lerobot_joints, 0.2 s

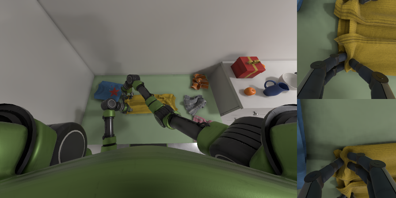R joints -36 29 63 37 -75 122, 498 180 801, -12 0 -99, 5 -100 0, 5, tips 0 -13 146, 12 10 147, -12 7 148. L joints 7 -20 120 41 -95 89, 365 183 801, 13 0 -99, 5 -100 0, 4, tips 0 13 146, 12 -7 148, -12 -10 147. Torso joints 619. Base. Head 0 64. Camera 93 1 1603, 43 0 -90, 0 -100 0
{"right_j1.pos": -36.4, "right_j2.pos": 28.6, "right_j3.pos": 63.2, "right_j4.pos": 37.4, "right_j5.pos": -74.9, "right_j6.pos": 121.7, "right_grip.pos": 4, "right_thumb_x.pos": 0.0, "right_thumb_y.pos": -13.2, "right_thumb_z.pos": 146.2, "right_index_x.pos": 11.5, "right_index_y.pos": 9.8, "right_index_z.pos": 146.7, "right_middle_x.pos": -11.5, "right_middle_y.pos": 7.4, "right_middle_z.pos": 148.0, "left_j1.pos": 7.1, "left_j2.pos": -19.5, "left_j3.pos": 120.4, "left_j4.pos": 40.7, "left_j5.pos": -95.1, "left_j6.pos": 89.1, "left_grip.pos": 3, "left_thumb_x.pos": 0.0, "left_thumb_y.pos": 13.1, "left_thumb_z.pos": 146.4, "left_index_x.pos": 11.5, "left_index_y.pos": -7.1, "left_index_z.pos": 147.8, "left_middle_x.pos": -11.5, "left_middle_y.pos": -9.6, "left_middle_z.pos": 147.0, "t1.pos": 618.9, "forward.pos": 0.0, "left.pos": 0.0, "turn_left.pos": 0.0, "pan.pos": 0.1, "tilt.pos": 64.2}

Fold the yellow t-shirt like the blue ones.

{"right_j1.pos": -36.4, "right_j2.pos": 28.6, "right_j3.pos": 62.7, "right_j4.pos": 37.5, "right_j5.pos": -74.7, "right_j6.pos": 121.5, "right_grip.pos": 0, "right_thumb_x.pos": 0.0, "right_thumb_y.pos": 9.5, "right_thumb_z.pos": 135.0, "right_index_x.pos": 11.5, "right_index_y.pos": -4.6, "right_index_z.pos": 140.0, "right_middle_x.pos": -11.5, "right_middle_y.pos": -9.4, "right_middle_z.pos": 138.8, "left_j1.pos": 7.0, "left_j2.pos": -19.5, "left_j3.pos": 120.1, "left_j4.pos": 40.7, "left_j5.pos": -94.9, "left_j6.pos": 89.0, "left_grip.pos": 0, "left_thumb_x.pos": 0.0, "left_thumb_y.pos": -7.2, "left_thumb_z.pos": 136.9, "left_index_x.pos": 11.5, "left_index_y.pos": 8.9, "left_index_z.pos": 139.9, "left_middle_x.pos": -11.5, "left_middle_y.pos": 4.6, "left_middle_z.pos": 140.9, "t1.pos": 618.4, "forward.pos": 0.0, "left.pos": -0.1, "turn_left.pos": 0.0, "pan.pos": 0.2, "tilt.pos": 64.2}
